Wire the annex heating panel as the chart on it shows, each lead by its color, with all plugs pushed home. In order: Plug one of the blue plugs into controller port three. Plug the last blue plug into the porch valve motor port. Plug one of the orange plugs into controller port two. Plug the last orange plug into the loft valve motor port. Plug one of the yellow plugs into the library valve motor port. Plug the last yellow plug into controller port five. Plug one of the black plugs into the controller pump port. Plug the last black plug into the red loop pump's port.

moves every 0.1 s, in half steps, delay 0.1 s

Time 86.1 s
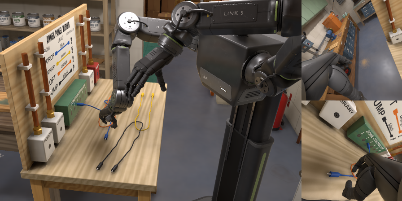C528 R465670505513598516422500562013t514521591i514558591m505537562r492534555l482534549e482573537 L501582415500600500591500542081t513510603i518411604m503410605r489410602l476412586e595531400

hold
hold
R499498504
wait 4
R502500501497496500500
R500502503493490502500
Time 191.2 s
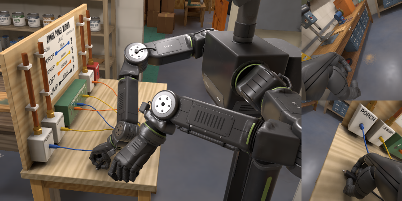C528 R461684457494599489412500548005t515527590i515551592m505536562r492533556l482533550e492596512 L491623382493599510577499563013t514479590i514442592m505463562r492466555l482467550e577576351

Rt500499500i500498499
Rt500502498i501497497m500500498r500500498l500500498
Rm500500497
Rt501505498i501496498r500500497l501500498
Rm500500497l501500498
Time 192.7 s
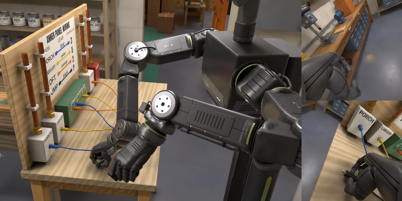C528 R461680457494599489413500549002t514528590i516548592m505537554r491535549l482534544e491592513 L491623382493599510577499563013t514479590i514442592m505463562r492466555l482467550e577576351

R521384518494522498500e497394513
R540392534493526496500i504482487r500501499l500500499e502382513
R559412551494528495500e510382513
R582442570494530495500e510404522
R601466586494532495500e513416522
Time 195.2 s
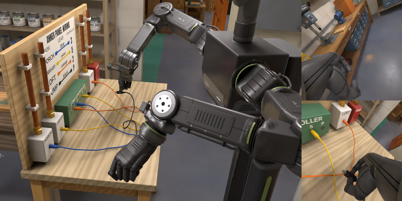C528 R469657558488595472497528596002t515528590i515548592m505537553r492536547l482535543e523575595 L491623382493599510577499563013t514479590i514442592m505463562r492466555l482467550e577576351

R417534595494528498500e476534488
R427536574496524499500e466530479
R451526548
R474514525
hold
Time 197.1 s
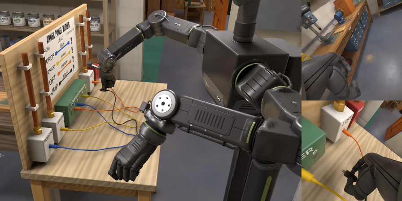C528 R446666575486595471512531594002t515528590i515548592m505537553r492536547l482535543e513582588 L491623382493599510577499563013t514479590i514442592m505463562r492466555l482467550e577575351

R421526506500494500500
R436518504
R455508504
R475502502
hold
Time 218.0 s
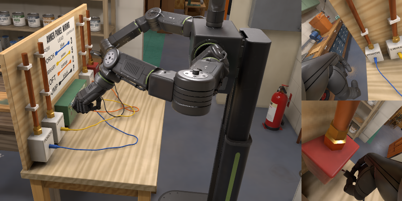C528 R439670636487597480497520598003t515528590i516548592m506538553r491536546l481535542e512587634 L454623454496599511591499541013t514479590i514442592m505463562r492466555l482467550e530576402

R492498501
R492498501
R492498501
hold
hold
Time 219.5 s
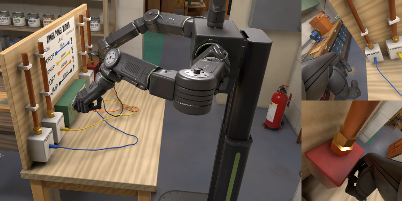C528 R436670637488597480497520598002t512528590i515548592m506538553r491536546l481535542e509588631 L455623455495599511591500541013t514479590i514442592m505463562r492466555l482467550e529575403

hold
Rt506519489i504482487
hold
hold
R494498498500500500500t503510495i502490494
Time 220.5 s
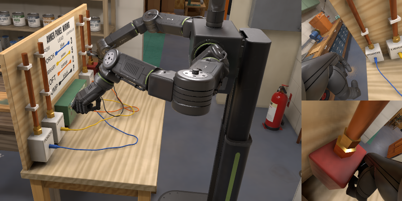C528 R435670637488597480498520598006t510526590i515550592m506538553r491536546l481535542e509588632 L454624454496599511591499541013t514479590i514442592m505463562r492466555l482467550e530576402

R511498496498526499500t501492501i499508499m500499503r500499503l500499503
R510498495498526499500t502492502i499507500m500499506l500499502
R505498497498518499500t503497500m500499506r500498506l501498505
R504498498t503502500i500501500m500500505r500499503l500500503
Rm500500504l500500503
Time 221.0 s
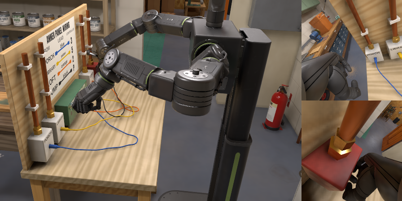C528 R436670637486597481513521597015t513519591i514557592m506536560r491534552l482533547e508589630 L454623454496599511591499541013t514479590i514442592m505463562r492466555l482467550e530576402

Rr500500502
Rt500501500
Rl501500501
Rt500502500i500497500r500500502l501499502
Rt500505500i500495500
hold
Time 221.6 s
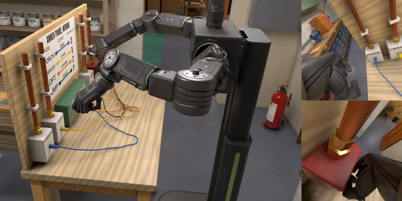C528 R437670637486597481513521597010t514523591i514555592m506536562r491534555l482533550e508589630 L454623454496599511591499541013t514479590i514442592m505463562r492466555l482467550e530576402

Ri501495500
Ri501495500
Rt500497500i501495500
Ri500495500
Rt501500499i500499499
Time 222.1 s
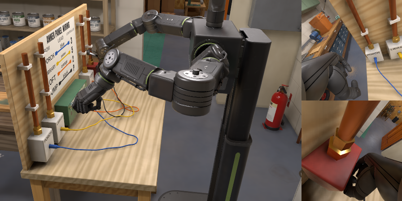C528 R437670637486597481513521597006t514524591i515548592m506536562r491534555l482533550e508589630 L454623454496599511591499541013t514479590i514442592m505463562r492466555l482467550e530576402

Rt501505498i501497498m500500498r500500499l500500498
Rm500500497r500500497
Rt500505498i500496498l501500498
Rt500504499i500496498m500500497r500500498l501500498
Rr500500498
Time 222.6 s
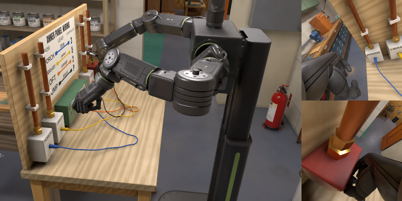C528 R437670637486597481513521597004t515526590i515548591m506536559r491534553l482533548e508589630 L454623454496599511591499541013t514479590i514442592m505463562r492466555l482467550e530576402

Rm500500497r500500498l500500498
Rr500500498l500500498
hold
Rm500501498r500501498l500501499
Rt500506498i501494497
Rt501512494i502488493r500501499
Rt502519489i504483488r500501499l500501499
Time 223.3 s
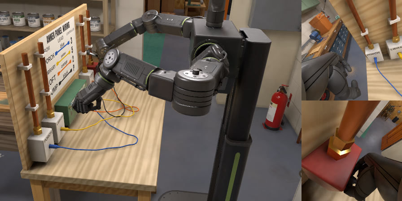C528 R437670637486597481513521597004t514526591i515548592m506537555r492534549l482534545e508589630 L454623454496599511591499541013t514479590i514442592m505463562r492466555l482467550e530576402

Rt503520489i504482487m500500499
Rt502521488i503481486r500501499l500501499
Rt503521488r500501499l500501499
Rm500500499
Rr500501499
hold
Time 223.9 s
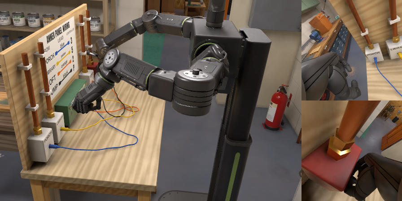C528 R437670637486597481513521597004t514526591i516547592m506537553r492536547l481535543e508589630 L454623454496599511591499541013t514479590i514442592m505463562r492466555l482467550e530576402

hold
R498500499
R494500500
R490498499
R486498498
R483498499
R481498497
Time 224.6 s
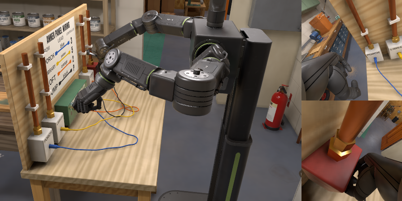C528 R436670637486597481513521597003t513527591i515548593m506537553r492536547l481535543e507589629 L455623454495599511591500541013t514479590i514442592m505463562r492466555l482467550e529576402

hold
hold
hold
hold
R497500497500500500500t503510495i502489493
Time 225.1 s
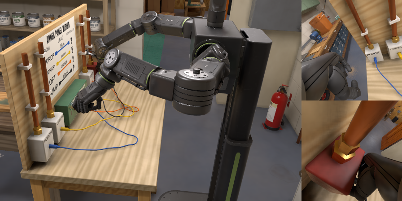C528 R435670637486597481514521597003t512527590i515548593m506537553r492536547l481535543e506590628 L455623455495599511591500541013t514479590i514442592m505463562r492466555l482467550e529575403

R500498500t499500500i500499500
R504494501501500498500t500499500i499501500
R507488501t500498500i498502500
R517476501500498500500t501497500i500502500
R529460503500496500500i500502499
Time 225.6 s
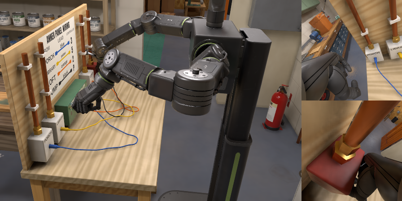C528 R435669637487597482514520597006t512526590i515550593m506537553r492536547l481535543e507588629 L454624454496599511591499541013t514479590i514442592m505463562r492466555l482467550e530576402

R546440502502492501500t501494501i499508499m500499503r500498502l500498502
R561426499502488501500t501497500m500500505r500499502l500499503
R575416495502484501500t501499500m500500506r500498505l501498504
R586412492503480500500t502501500i500501500m500500505r500500504l501500503
R594412491503480500500m499500504r500500502l500500502
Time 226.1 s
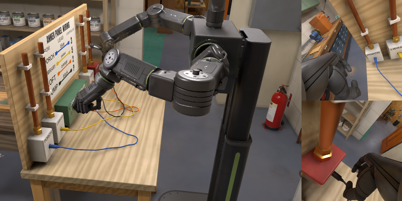C528 R445656637487597482507519598014t513521591i514558592m506537559r492534551l482533547e519579641 L454623454496599511591499541013t514479590i514442592m505463562r492466555l482467550e530576402

R597418491503478500500t501500500r500500502e600462556
R590428490503480500500m500500502l500500501e589468544
R577440489503484500500e572468530
R553462493501490498500r500499502l501499502e548476517
R529480496r500500502e523484507
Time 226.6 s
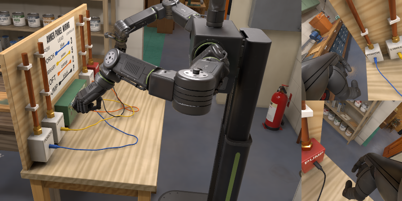C528 R462641635488598483493516598013t514521591i514557592m505537562r492534554l482534549e536572649 L455623455496599511591499541013t514479590i514442592m505463562r492466555l482467550e530576402

Rr500500501
hold
hold
hold
hold
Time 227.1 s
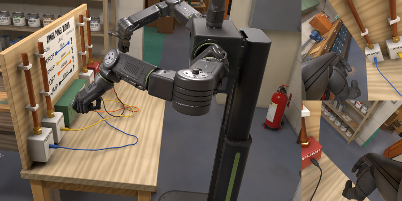C528 R464640635489598483492517598013t514521591i514557592m505537562r492534555l482533550e538571650 L454623454496599511591499541013t514479590i514442592m505463562r492466555l482467550e530576402

hold
hold
hold
hold
hold
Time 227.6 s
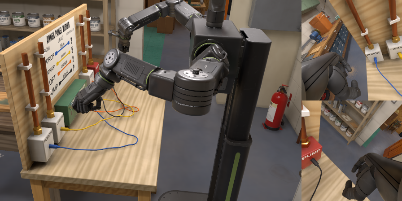C528 R464640635489598483492517598013t514521591i514557592m505537562r492534555l482533550e537571649 L454623454496599511591499541013t514479590i514442592m505463562r492466555l482467550e530576402

hold
hold
hold
hold
hold
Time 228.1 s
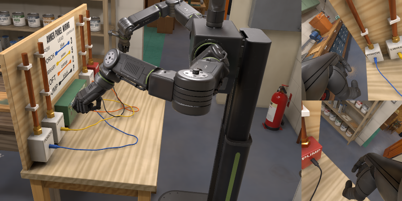C528 R464640635489598483492517598013t514521591i514557592m505537562r492534555l482533550e537571649 L454623454496599511591499541013t514479590i514442592m505463562r492466555l482467550e530576402

done
